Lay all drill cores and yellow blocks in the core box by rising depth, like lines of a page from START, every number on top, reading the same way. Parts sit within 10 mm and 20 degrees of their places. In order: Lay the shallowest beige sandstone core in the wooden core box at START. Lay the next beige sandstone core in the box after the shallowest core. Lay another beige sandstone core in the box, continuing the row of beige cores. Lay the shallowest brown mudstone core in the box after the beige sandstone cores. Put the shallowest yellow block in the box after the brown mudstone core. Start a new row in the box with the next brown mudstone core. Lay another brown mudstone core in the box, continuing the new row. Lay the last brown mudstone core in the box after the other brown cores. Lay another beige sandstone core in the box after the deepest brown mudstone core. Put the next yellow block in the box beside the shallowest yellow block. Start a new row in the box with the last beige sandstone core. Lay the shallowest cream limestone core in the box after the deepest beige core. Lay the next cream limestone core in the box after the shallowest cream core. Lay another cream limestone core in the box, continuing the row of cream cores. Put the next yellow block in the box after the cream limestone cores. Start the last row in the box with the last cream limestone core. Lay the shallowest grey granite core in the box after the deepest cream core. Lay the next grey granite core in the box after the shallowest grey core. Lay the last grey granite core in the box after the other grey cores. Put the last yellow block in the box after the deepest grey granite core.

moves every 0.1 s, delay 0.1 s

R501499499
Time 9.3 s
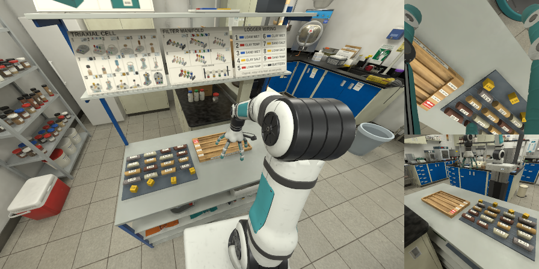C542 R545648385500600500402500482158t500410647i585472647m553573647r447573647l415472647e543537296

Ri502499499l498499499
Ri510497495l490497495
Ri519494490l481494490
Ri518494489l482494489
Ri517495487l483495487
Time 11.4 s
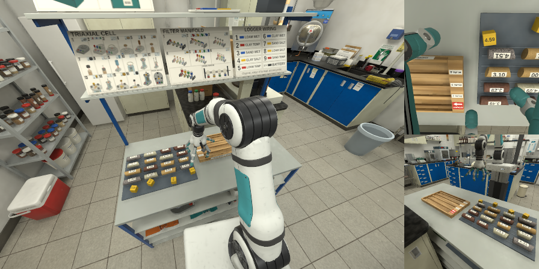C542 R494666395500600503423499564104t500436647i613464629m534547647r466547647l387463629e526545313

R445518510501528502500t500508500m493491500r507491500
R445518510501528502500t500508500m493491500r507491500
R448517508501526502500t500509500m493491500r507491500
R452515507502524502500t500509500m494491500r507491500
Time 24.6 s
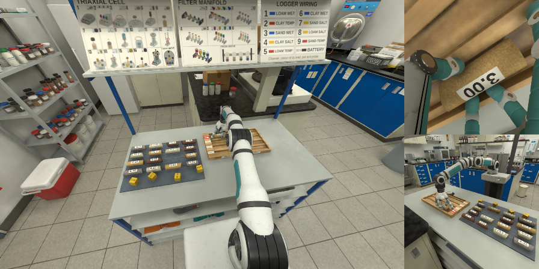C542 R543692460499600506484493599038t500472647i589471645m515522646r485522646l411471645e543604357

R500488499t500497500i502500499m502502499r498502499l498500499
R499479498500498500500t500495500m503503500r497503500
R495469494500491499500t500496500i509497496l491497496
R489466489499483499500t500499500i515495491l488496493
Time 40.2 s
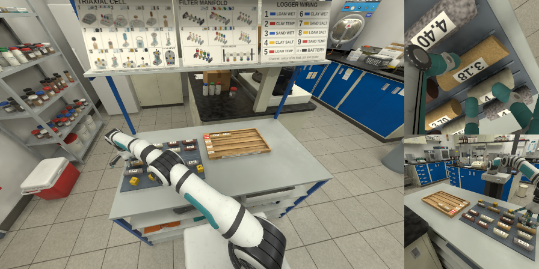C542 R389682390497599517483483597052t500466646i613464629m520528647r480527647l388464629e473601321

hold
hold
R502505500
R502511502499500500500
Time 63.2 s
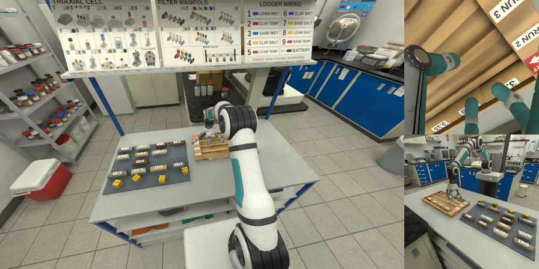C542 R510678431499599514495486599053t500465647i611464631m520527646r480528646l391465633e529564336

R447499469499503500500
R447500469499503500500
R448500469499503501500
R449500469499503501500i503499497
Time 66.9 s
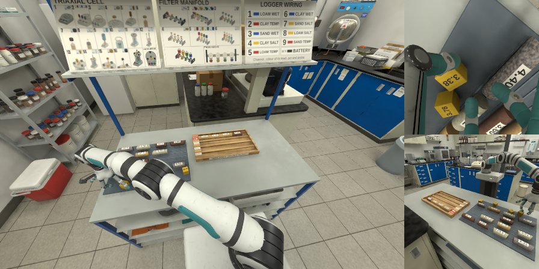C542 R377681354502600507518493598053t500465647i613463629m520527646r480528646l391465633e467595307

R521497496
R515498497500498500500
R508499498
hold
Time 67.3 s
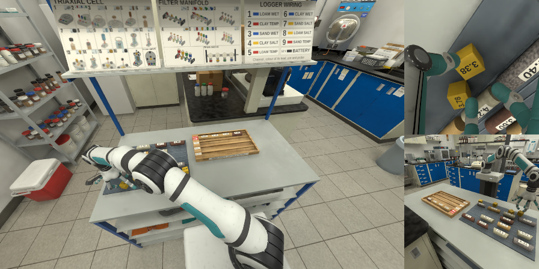C542 R385680353501600507513493599053t500465647i613463629m520527646r480528646l391465633e471583306

hold
R501504499500504500500
R501510499500506500500
R501515500500504500500
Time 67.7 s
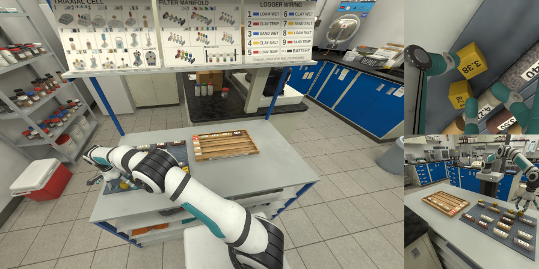C542 R386681353501600507515493599053t500465647i613463629m520527646r480528646l391465633e471583306

R501517501500502500500t500502500m499499500r501499500
R501515501t500503499i499500501
R501512500t500507498i497501503m497496499r503496499l499499499
R501506499t500501500i500501500m499500500r500499500l496498496
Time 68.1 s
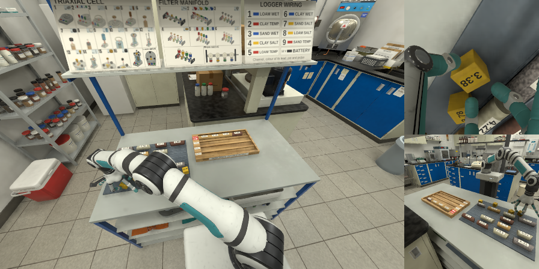C542 R386689353502600507519493598051t500467647i613463629m520527646r480527646l391465633e470587307

Rt500498500i501500499m500501500l496499496
Rt500497501r499501501
Rt500501500i502499498m500499500r501500500
Rt500504500m498496500r503497500
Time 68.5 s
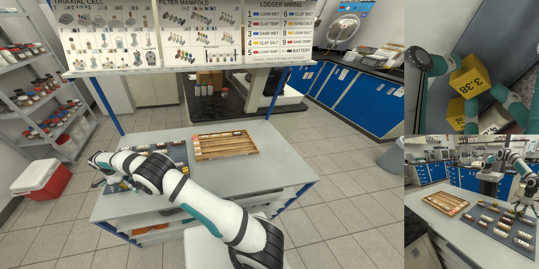C542 R385690353502600507519493598049t500468646i611464631m519527646r480526647l390465632e469588307

Rt500504500r503496500
Rt500504500m498497500r503496500
Rt500504500m497497500r503496500
Rt500504500m497497500r503496500
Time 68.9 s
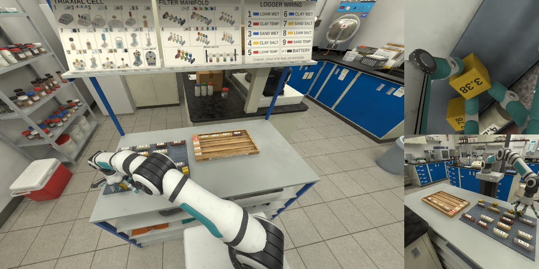C542 R385690353502600507519493598040t500473646i612464630m517523646r484523647l390465632e469588307

Rt500499500m497496500r500499500
Rt500502499m500498499r501498499
Rt500506497i499500501m499497498r503495497l499499499
Rt500510496i495502504m497495497r504493497l502500502
Ri493502506l505501504
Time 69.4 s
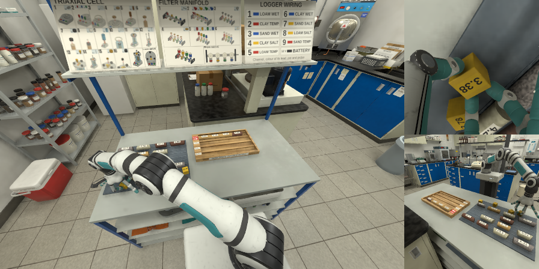C542 R385690353502600507519493598036t500473646i612464630m515521646r485521646l391465632e469588307

Ri494502505l507502505
Ri494502505m497494498l506502505
Ri494502505l506502504
Ri495502504r503493497l506502504
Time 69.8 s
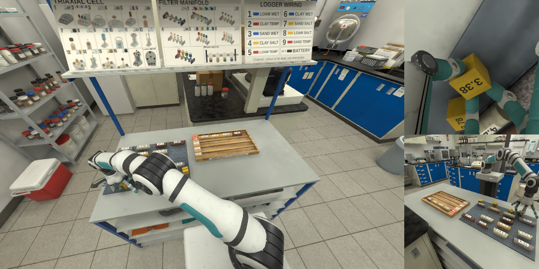C542 R385690353502600507519493598035t500474646i604466637m514521646r485521646l397466637e469588307

R502497499
R502489499m498494497l504502503
R501478498
R502463498
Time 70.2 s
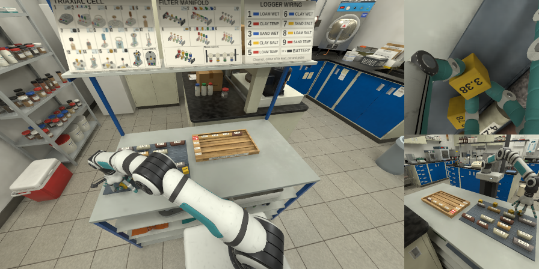C542 R386689353502600507519493598035t500474646i600468640m514521646r485521646l403468641e470587307

R508455501l500499500
R525465513501499500500
R543482526501497500500l498499499
R551493533501497500500r502493497l497500498
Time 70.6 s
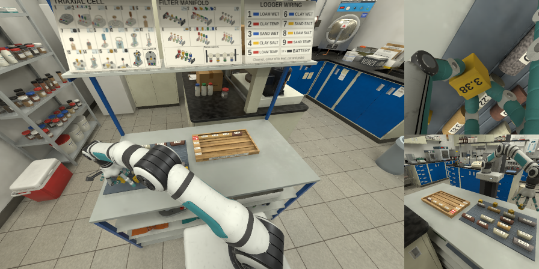C542 R390673356502600508519492598035t500474646i599468640m514521646r486521646l404468642e475576306

R553497534501497500500
R553500533501497500500
R552500533502497500500
R552500533502496500500
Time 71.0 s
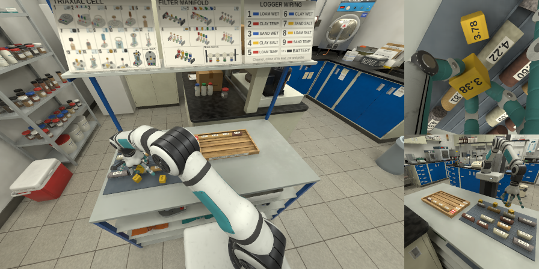C542 R413672370500600509514491599035t500474646i599468640m514521646r485520646l404469643e487565311

R553499533502497500500
R553500534501497500500t500509496m499494498l496498497
R553500534501497500500
R553500534502497499500
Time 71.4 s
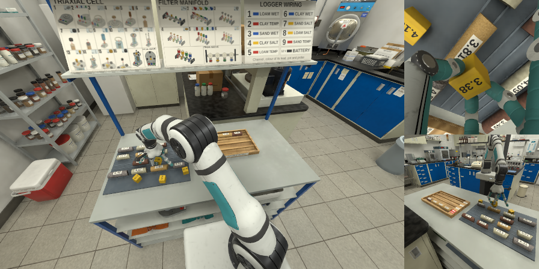C542 R436673386499599511509489599035t500474646i599468640m514520646r485520646l404469643e498559315

R553500533502497499500
R552500533502497500500
R552499534502497500500
R553500533502497500500
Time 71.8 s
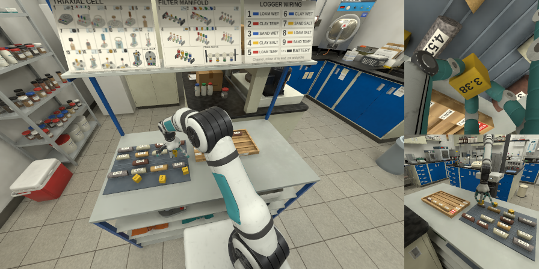C542 R459673401499599513504487599035t500474646i599468640m515520646r485520646l404469642e508557321

R553500534502497500500
R553500534501497499500
R553500534502497499500
R553500533502497500500
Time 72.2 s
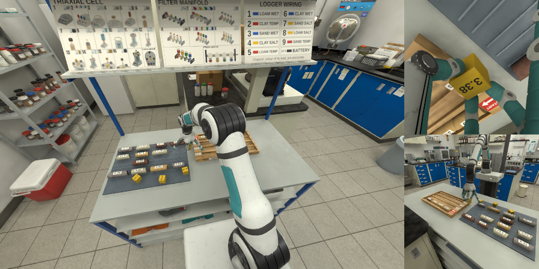C542 R482674416498599515499485599035t500474646i599468640m515520646r485520646l404469642e518558327

R553500533502497500500
R552500534502496499500
R552500534502497499500
R553500533502497500500
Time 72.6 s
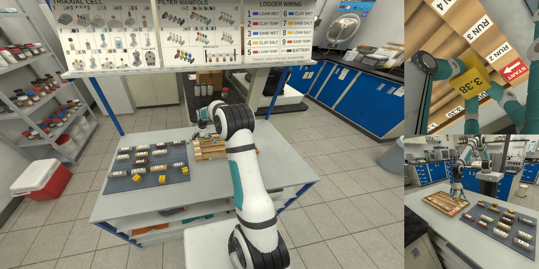C542 R505674431498598517493483598035t500474646i599468640m515520646r485520646l404469642e527562334

R553500533502497500500
R553500533502497500500
R552501533502497499500
R548501531502497499500
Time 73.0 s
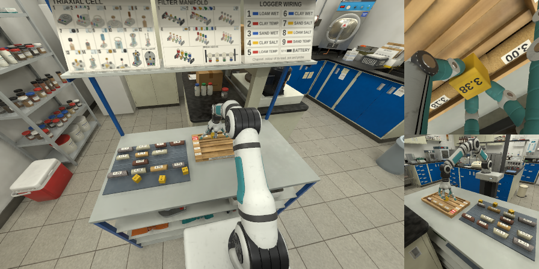C542 R528675446497598519489481597035t500474646i599468640m515520646r485520646l404469642e537570342

R542500527502498500500
R532499520502498500500
R521499512m500494498r501493497l497499498
R510499505
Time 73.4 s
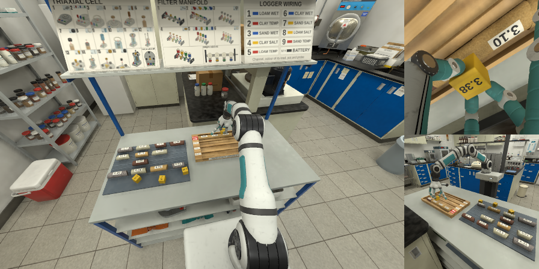C543 R546675458496598521485479597035t500474646i599468640m515520646r485520646l404469642e545581348

hold
hold
hold
hold
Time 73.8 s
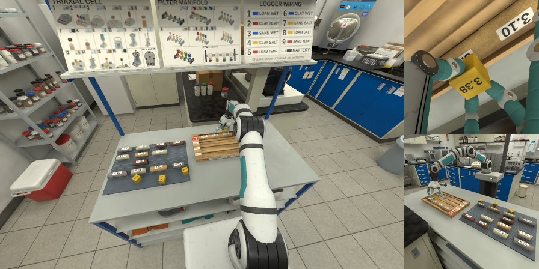C542 R549675460496598521485478596035t500474646i599468640m515520646r485520646l402468641e546582349

R499499499
hold
hold
hold
R500499498 B500497500
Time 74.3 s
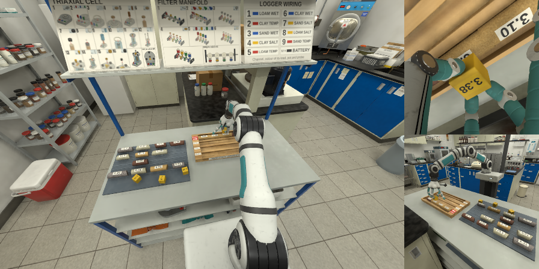C542 R548676460496598522485478596035t500474646i599468640m515520646r485520646l402468641e546582349

B500486500
B500472500
B500459500
B499449500
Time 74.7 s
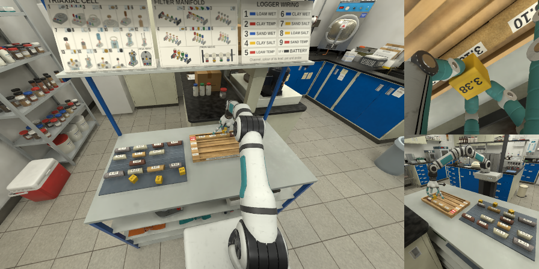C542 R549675460497598522485478596035t500474646i599468640m515520646r485520646l402468641e545582349

B499443501
B500442501
Rr500493498 B500446500
B500454500
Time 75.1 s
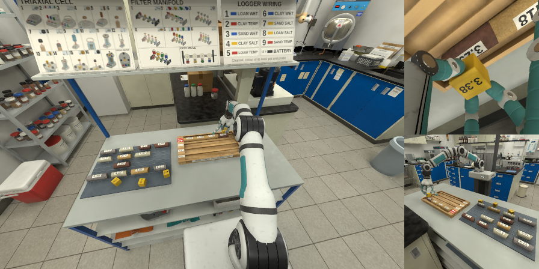C542 R548676460496598522485478596035t500474646i599468640m515520646r485520646l402468641e542582349

B499464500
B499477500
hold
R497498499
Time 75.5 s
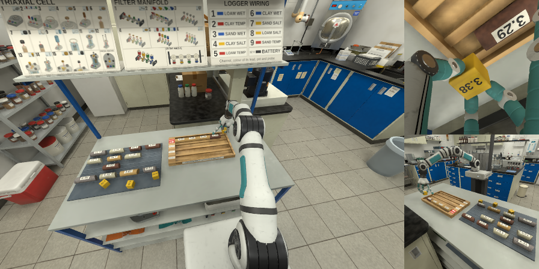C543 R547676460496598522485478596035t500474646i599468640m515520646r485520646l402468641e544582349

hold
hold
hold
hold
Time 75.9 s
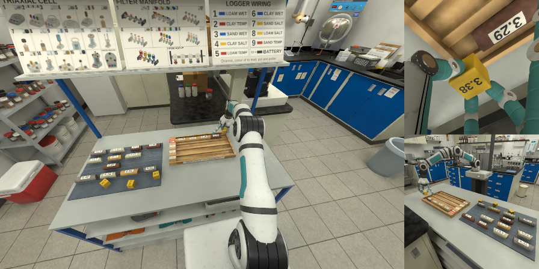C542 R548675460497598522485478596035t500474646i599468640m515520646r485520646l402468641e546582349

hold
hold
R499507498
R498515498
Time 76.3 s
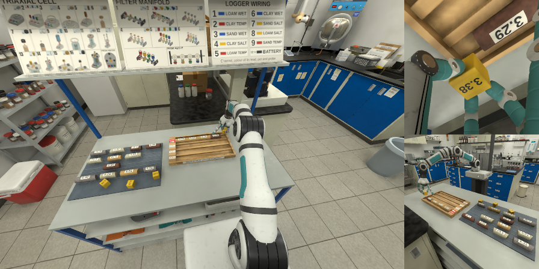C542 R548676460496598522485478596035t500474646i599468640m515520646r485520646l402468641e546582349

R498518499501499500500
R499516499
R500515498
R500512499
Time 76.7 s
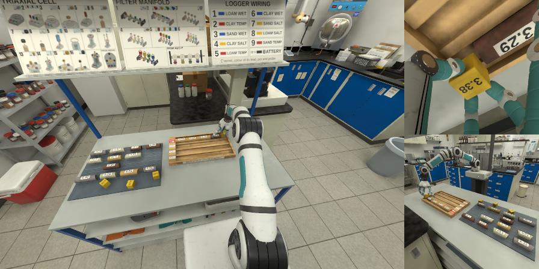C542 R547684460496597522484477596035t500474646i599468640m515520646r485520646l402468641e545585350

R500508498
R501503497
R501501497
R501502498499500500500
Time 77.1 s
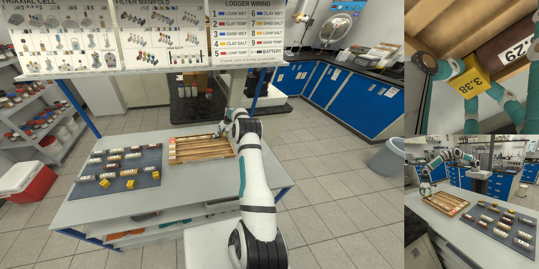C542 R547687459496597522484477596035t500474646i599468640m515520646r485520646l402468641e545586351

R500503501496500499500
R499504503492500499500t500510495
R499505504490500498500
R500504504490500498500
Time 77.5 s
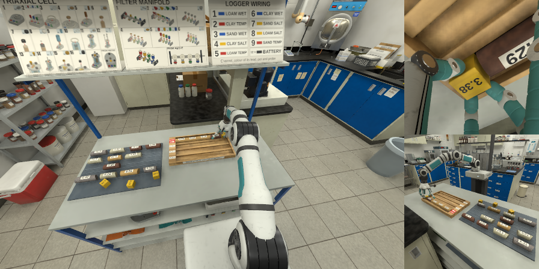C542 R547689460497599514484486598035t500474646i599468640m515520646r485520646l402468641e545592354

R500503501493500499500
hold
hold
R501499499500500500500
